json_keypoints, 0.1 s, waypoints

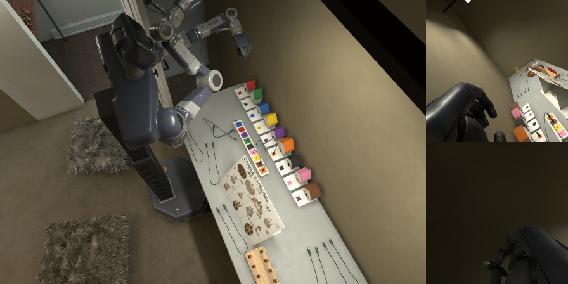R 345 227 933, 46 80 -39, 74 -10 67, 1, tips 18 34 107, 19 56 109, 6 45 63, -10 43 56, -22 42 51. L 580 188 496, 0 -50 -87, -1 87 -50, 12, tips 18 -28 106, 18 -65 107, 7 -44 75, -10 -41 66, -21 -39 59. Base. Camera 79 -742 1607, 14 43 -89, 93 -37 -3
{"right": {"points": [290.1, 131.4, 980.2, 337.4, 228.3, 926.3, 353.1, 226.1, 940.6], "thumb": [18.0, 34.0, 106.8], "index": [18.8, 56.0, 108.7], "middle": [6.3, 44.7, 62.9], "ring": [-10.4, 43.2, 55.7], "little": [-21.9, 41.8, 50.9]}, "left": {"points": [579.3, 247.9, 599.4, 579.4, 201.4, 487.6, 579.7, 174.0, 503.5], "thumb": [17.6, -28.0, 106.3], "index": [17.6, -65.4, 107.4], "middle": [6.5, -44.0, 74.7], "ring": [-10.3, -40.6, 66.0], "little": [-21.3, -39.5, 59.3]}, "base": [0.0, 0.0, 0.000]}

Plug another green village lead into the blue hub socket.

{"right": {"points": [290.6, 130.4, 980.9, 338.3, 227.2, 927.4, 353.1, 225.2, 940.7], "thumb": [18.9, 39.8, 104.0], "index": [19.7, 50.7, 105.7], "ring": [-10.7, 42.9, 55.6], "little": [-21.5, 41.7, 50.8]}, "left": {"points": [578.8, 248.0, 598.8, 579.3, 201.9, 486.9, 579.8, 174.0, 503.0], "thumb": [17.6, -27.1, 106.2], "index": [17.6, -65.2, 107.4], "middle": [6.5, -43.5, 74.2], "ring": [-10.7, -40.2, 66.2], "little": [-21.6, -39.4, 59.6]}, "base": [0.1, 0.4, 0.000]}
